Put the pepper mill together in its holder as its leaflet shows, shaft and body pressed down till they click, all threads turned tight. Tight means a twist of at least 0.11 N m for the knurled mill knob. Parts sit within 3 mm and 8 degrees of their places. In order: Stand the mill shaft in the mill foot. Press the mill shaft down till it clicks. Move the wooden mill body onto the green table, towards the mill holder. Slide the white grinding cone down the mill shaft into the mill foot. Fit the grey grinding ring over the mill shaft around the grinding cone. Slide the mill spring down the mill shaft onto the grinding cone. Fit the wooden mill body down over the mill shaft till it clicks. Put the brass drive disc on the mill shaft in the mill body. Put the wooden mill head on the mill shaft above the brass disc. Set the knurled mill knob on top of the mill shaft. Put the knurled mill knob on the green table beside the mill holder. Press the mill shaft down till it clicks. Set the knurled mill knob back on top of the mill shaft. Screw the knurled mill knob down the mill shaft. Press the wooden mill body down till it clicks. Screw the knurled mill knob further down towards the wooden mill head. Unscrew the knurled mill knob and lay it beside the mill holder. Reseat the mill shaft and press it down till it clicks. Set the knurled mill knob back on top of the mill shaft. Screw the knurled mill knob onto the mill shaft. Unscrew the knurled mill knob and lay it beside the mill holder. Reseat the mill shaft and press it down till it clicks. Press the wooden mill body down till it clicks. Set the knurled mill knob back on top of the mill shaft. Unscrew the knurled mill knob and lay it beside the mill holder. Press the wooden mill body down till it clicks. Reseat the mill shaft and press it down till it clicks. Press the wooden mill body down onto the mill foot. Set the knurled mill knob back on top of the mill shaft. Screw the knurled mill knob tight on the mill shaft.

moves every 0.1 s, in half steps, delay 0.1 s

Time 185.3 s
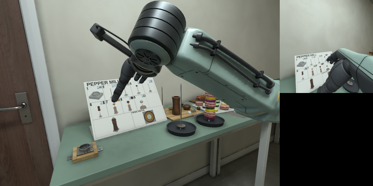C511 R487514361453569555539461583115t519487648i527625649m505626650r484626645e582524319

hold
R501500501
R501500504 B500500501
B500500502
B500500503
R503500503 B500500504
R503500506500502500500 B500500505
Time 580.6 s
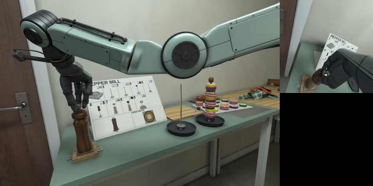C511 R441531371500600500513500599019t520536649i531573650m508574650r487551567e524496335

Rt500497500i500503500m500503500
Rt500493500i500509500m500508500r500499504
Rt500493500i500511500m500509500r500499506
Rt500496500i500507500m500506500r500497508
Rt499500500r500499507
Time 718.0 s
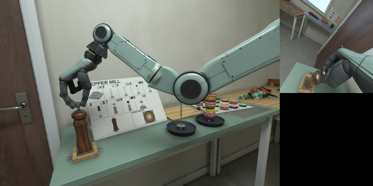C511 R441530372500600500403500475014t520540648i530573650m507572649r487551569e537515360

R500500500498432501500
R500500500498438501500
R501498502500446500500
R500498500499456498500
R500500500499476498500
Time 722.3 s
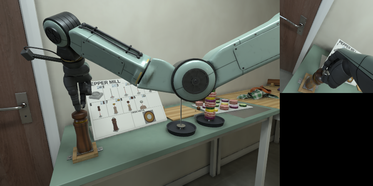C511 R441532371499600500484500599014t519539648i530572649m508572649r487552568e530510336

R500514497500546497500
R500514497500542497500
R500514500500526497500
R500512500499510498500
hold
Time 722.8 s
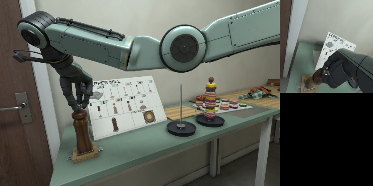C511 R440532371500600500520500598014t519539648i530572649m508572649r487552568e523492335

hold
R502508499
R502504499
R500502500
R500498500
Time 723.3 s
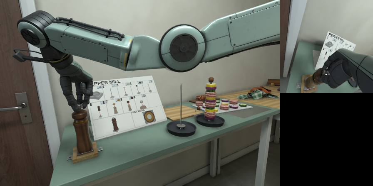C511 R441532371500600500520500598014t519539648i530572649m508572649r487552568e523492335

hold
hold
Rt504529489i498485495m499487495
Rt502514496i499493498m500494498
Rt500499500i499500500m500499500
Ri499500500m500500499
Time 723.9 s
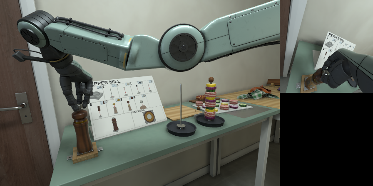C511 R441531371500600500520500598015t519539648i531573650m508573649r487552568e523492335

Ri500501500m500501500
Rt500500499
Rt500499500i500502500m500502500
Rt500495500i500506500m500506500r500499502
Rt500492500i500510500m500510500r500498506
Rt500494500i500507500m500507500r500497508
Ri500503500r500498508
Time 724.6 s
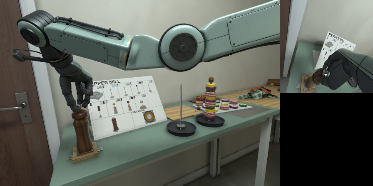C511 R441531371500600500520500598032t519531648i531582650m508581649r487550571e523492335

Rr500499506
hold
Rr500500502
Rt501501500
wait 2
R500500500500482500500
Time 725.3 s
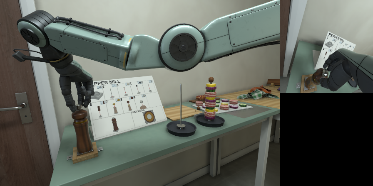C511 R441531371500600500520500598034t519530648i531583650m508583649r487548579e523492335

R500500500500466500500
R503500500500458500500
R501500502500450500500
R501502502500444500500
R500500500500440500500
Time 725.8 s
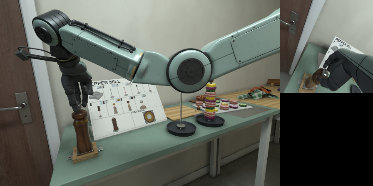C511 R441531371500600500483500598034t520530648i531583650m508583649r487548579e529510336

R500500500500432500500
R501500502498424501500
R501502502498420501500
R501500504498416501500
R500500503498414501500
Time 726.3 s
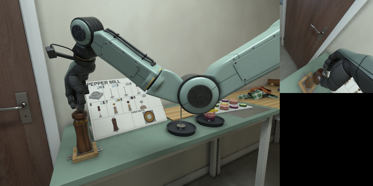C511 R441531371501600500422500563034t520530648i531583650m508583649r487548579e538523345

R498500501498414501500
R500500500497416500500
R501500502497418500500
R500500503497420500500
R498498501497424500500
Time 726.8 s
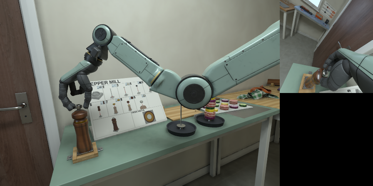C511 R441531372500600502401500486034t520530648i531583650m508583649r487548579e538518358

R498498501497430500500
R500500500497432500500
R500498500497440500500
R500498500497448500500
R500498500497460500500
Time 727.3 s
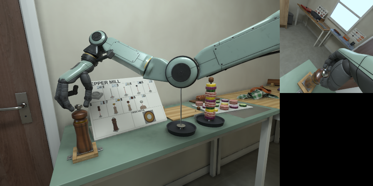C511 R440531372500600501429500430034t520530648i531583650m508583649r487548579e533501366

R501498502499478498500
hold
hold
hold
hold
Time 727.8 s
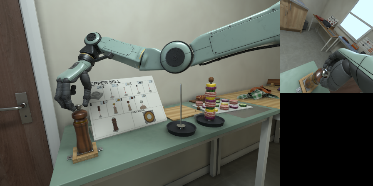C511 R440531372500600500440500420034t520530648i531583650m508583649r487548579e531495367

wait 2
Rt500501500i500498500m500499500
Rt500504500i500496500m500496500
Ri500496500
Ri500495500m500496500
Rt500503500i500495500m500496500
Rt500503500i500495500
Rt500503500i500495500m500496500
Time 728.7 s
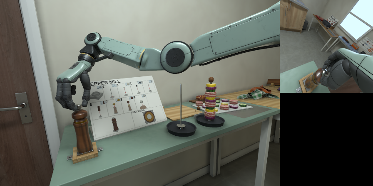C511 R440531372500600500440500420023t520534648i531576650m508577649r487548579e531495367

Rt500503500i500495500m500496500
Rt500498500i500501500
Ri500501500m500496501
Rt500499500m500496501
Rm500496500
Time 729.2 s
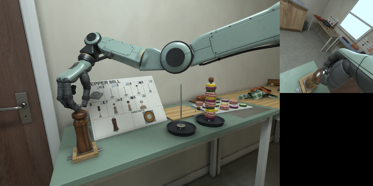C511 R440531372500600500440500420021t520534649i531574650m508572650r487548579e531495367

Rt500508499i499495499m500498498
Rt501516496i499492497m500495496r500500497
Rt501517495i499492497m500494496r500500496
Rt502517495i499491497m500492497
Rt502520494i498490497m499491496r500500497
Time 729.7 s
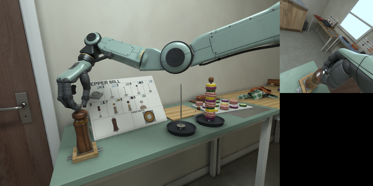C511 R440531372500600500440500420016t520537648i531573650m508571649r487548577e531495367

Rt502522493i498488496m499489495r500500497
Rr500500497
R500500500t502523493i498487496r500501497
R500506500r500501497
R500510500
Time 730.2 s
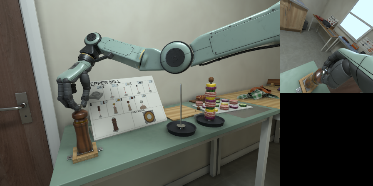C511 R440531372500600500440500420014t520538648i531572650m507570649r487549572e531495367

R502512499t502523492i497486495m500489496r500501497
R500516500500506500500t503527490i497485494m500488495
R500516500500522500500t503530488i497483494m500486494r500501498
R500514500499536498500t504532487i497482493m499485493r500502499
R500514500500548497500
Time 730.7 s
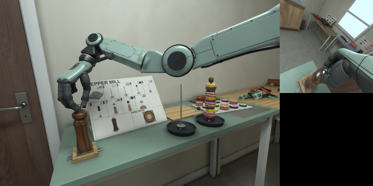C511 R440532372499600500431499427013t518538648i532572650m508570649r487551568e533503366

R500514500500558497500
R502514499502564499500
R502514499502568499500
R502514499500576497500
R500514497500580497500t507530488
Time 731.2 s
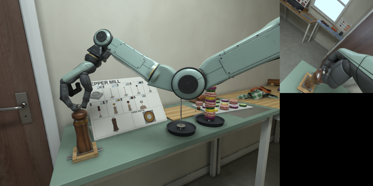C511 R441532372499600500404499471012t518539647i532572650m507569649r487552568e538517360

R500514497502582499500
R500514497502584499500
R500514497500586497500
R499514498502586496500t507531488i495481493m500487494
R499514498502584496500
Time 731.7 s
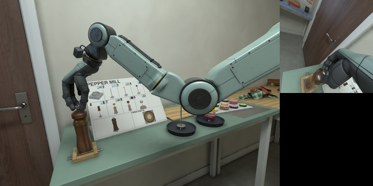C511 R441532372499600499416500555012t518539648i532572650m507568649r487552568e538523344

R500514497503582497500
R500514497503580497500
R499514498502572496500
R499514498500564497500i496479492m500488495
R499514498500560497500
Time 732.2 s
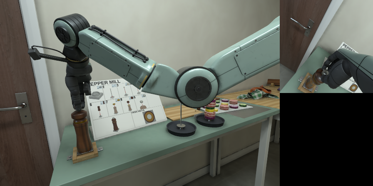C511 R441532372499600500469500595012t520539648i532573650m507568648r487552568e531513337

R499514498500554497500
R500514497500546497500
R502514499500538497500
R500514500500522497500
hold
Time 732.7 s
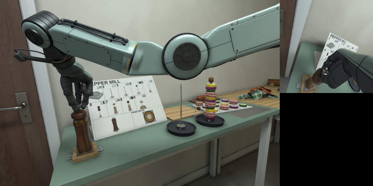C511 R441532371499600501518500598012t520539648i532572650m507568649r487552568e523493335

R500514500499502498500
hold
hold
R500510500
R500504500
R500502500i495479491m500489494
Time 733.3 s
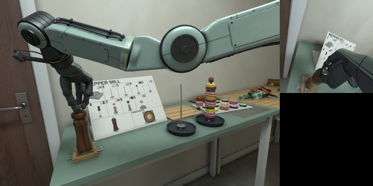C511 R441532371499600501520500598012t520539648i532572650m507568649r487552568e523493335

R500500500
hold
Rt506529489i495480492m500490496r500500499
Rt505522493i495483494m500494498
hold
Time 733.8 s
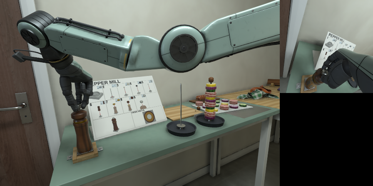C511 R441532371500600500520500598012t520539648i532572650m508568649r487552568e523493335

hold
Rt502515495i498489496m500496498
Rt500504499i500497499m500499500
Rt499500500i501500500m500501500
Rt499499500m500501500
Ri500501500m500501500
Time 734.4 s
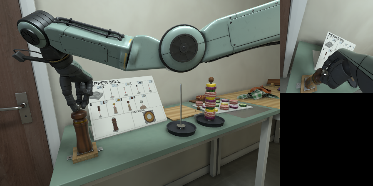C511 R441531371500600500520500598016t521537648i532574650m508568650r487552567e523492335

Rt500499500m500502500
Rt500497500i499503500m500504500
Rt500493500i499507499m500512500r500498505
Rt499492500i499509499m501516500r500497507
Rt499496500i499506500m500511500r500497509
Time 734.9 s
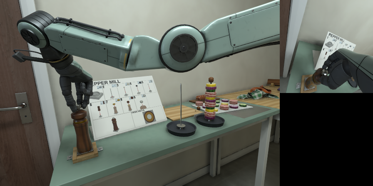C511 R441532371500600500520500598028t521531649i531580650m508577650r487551569e523492335

Ri500502500m500503500r500499507
Rt499501500i500499500r500499505
Rr500500503
Rr500500502
hold
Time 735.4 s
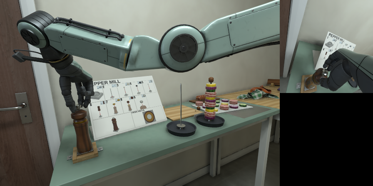C511 R440532371500600500520500598035t519529649i531583650m508583649r487549579e523492335

hold
R500500500500482500500
R502500499500466500500
R503500500500458500500
R501500502500450500500
R501502502500444500500
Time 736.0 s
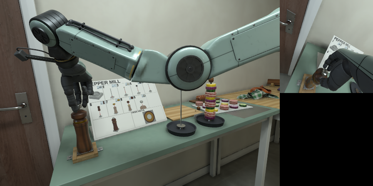C511 R441531371500600500488500599035t519529649i531583650m508583649r487549579e528507336

R501500502500440500500
R501500502500432500500
R501500502500424500500
R500500500498420501500
R500500503497418500500
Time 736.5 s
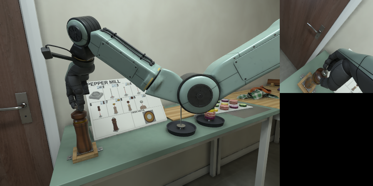C511 R441531371500600501428500569035t519529649i531583650m508583649r487549579e537521342

R500502503497418500500
R500500503498416501500
R500500500498416501500
R500500500497418500500
R498500501497420500500
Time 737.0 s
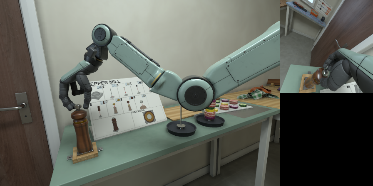C511 R441531372500600501400500496035t519529649i531583650m508583649r487549579e539521355

R500498503497424500500
R500498503497430500500
R498498501497432500500
R500500500497438500500
R500500500497448500500
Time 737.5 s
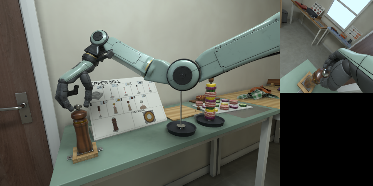C511 R440531372500600501425500434035t519529649i531583650m508583649r487549579e534505365

R500498500497458500500
R502496499499476498500
hold
R500500500
hold
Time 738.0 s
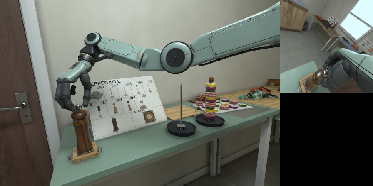C511 R440531372500600500440500420035t519529649i531583650m508583649r487549579e531495367

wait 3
Rt500501500i500499500m500499500
Rt500504500i500496500m500496500
Ri500496500
Rt500504500i500496500m500496500
Rt500504500i500496500m500496500
Ri500496500m500496500
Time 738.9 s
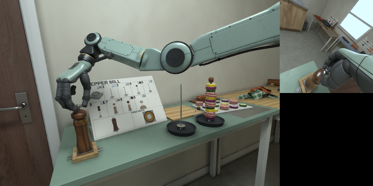C511 R440531372500600500440500420026t520534648i531578650m508579649r487549579e531495367

Rt500504500i500495500m500496500
Rt500504500i500495500m500496500
Rt500499500i500495500m500501500
Rt500501500i500499500m500499500
Rt501514496i499494498m500494497r500500498
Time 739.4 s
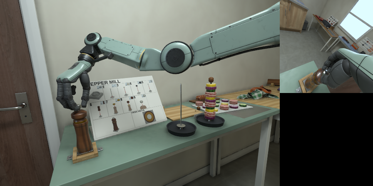C511 R440531372500600500440500420019t520536649i531572650m508575650r487549579e531495367

Rt503527491i498489496m499488495r500500496
Rt502521493i498491497m500490496
Rt502521493i498490496r500500496
Rt501522493i498489496m500489496r500500497
Rr500500497
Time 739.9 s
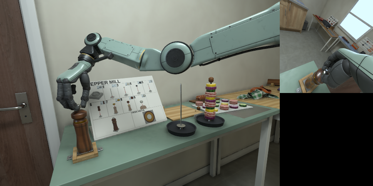C511 R440531372500600500440500420015t520539648i531572650m508574649r487549575e531495367

Rt502522492r500501497
R500500500r500501497
R500504500
R500510500r500501497
R500512500
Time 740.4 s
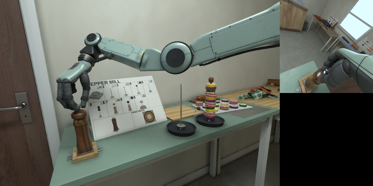C511 R440531372500600500440500420014t520540648i531572649m508574649r487550570e531496367

R500514500500504500500t502525491i497488496m499487495
R500516500500520500500t502528489i497486495m499485494r500501499
R500514500500536497500t503531487i497485494m499484493
R500514500500546497500
R500514500500556497500
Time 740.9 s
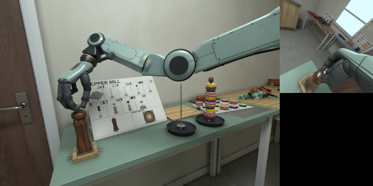C511 R440532372499600500426499433013t520541648i531571649m507574649r487551568e535507365

R500514500500564497500
R500514500502568499500
R500514500502576499500
R500514500500580497500
R500514500500582497500
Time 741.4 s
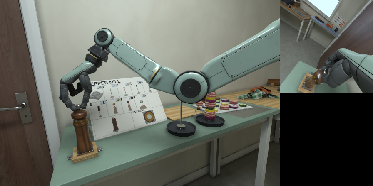C511 R441532372499600500400499492013t520541648i532571649m507574649r487551568e540521355

R500514500500584497500
R500514500502586499500
R500514500502586499500
R502514499500584497500t502530488
R500514500500582497500
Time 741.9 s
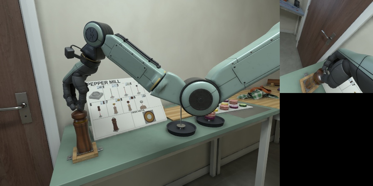C511 R441532371499600499425499566013t521541648i532571649m507574649r487551568e537522342

R500514500502582496500
R500514500502574496500
R500514500500566497500
R502514499500562497500
R502514499500554497500
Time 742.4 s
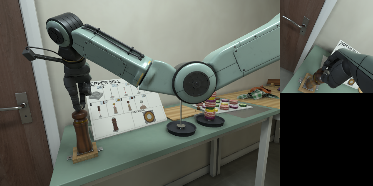C511 R440532371499600500480500598013t521541648i531571649m507574649r487551568e529510336

R500514500500544497500
R500514500500540497500
R502514499499526498500
Rt501530488
hold
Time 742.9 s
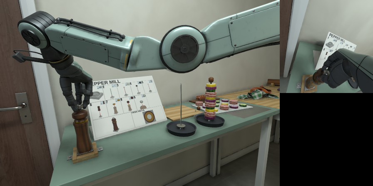C511 R440532371499600500520500598013t521541648i531571649m507574649r487551568e523493335

hold
R500508500
R500504500
R500502500
R502500499
hold
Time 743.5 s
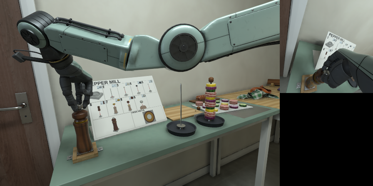C511 R440532371500600500520500598013t520540648i531571649m507574649r487551568e523492335

R500500500
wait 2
Rt500516495i498493498m500492497
Rt501500500i500499500m500499500
Rt500499500i500501500m500501500
hold
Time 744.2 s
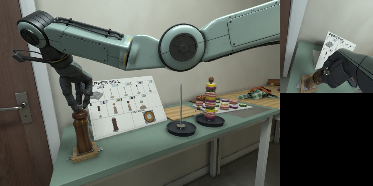C511 R440532371500600500520500598016t520539648i532572650m507574650r487551568e523492335

Rt500500499i500501500m500501500
Rm500501500
Rt500496500i500505500m500505500r500500501
Rt499491501i500510500m501509500r500498505
Ri499511500m501509500r500499506
Rt499495500i499506500m501504500r500499506
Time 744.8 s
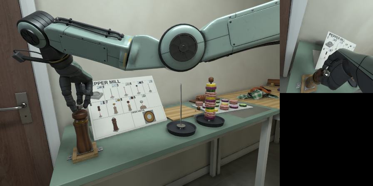C511 R440532371500600500520500598033t520531649i532581650m508584649r487550572e523492335

Rt500499500i499501500m500499500r500499506
Rm500498500r500499505
Rr500499504
hold
hold
R500500500500482500500
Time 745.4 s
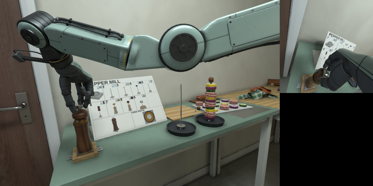C511 R440532371500600500520500598034t519529649i531583650m508583649r487549579e523492335

R501500502500466500500
R503500500500460500500
R501500502500450500500
R501500502501442502500
R501500502501440502500
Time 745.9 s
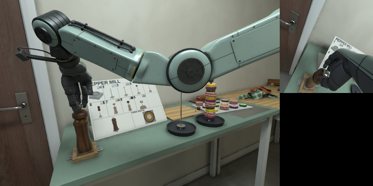C511 R441532371500600500482500598034t519529649i531583650m508583649r487549579e530511336

R500500500500434500500
R501500502499424498500
R501502502498420501500
R500502503498418501500
R501500502497416500500
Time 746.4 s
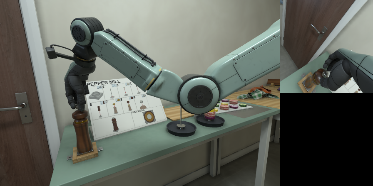C511 R441532371500600501423500563034t519529649i531582650m508583649r487549579e538523345

R500498500497418500500
R498500501498418501500
R500500503497418500500
R500500503497418500500
R498498501497422500500
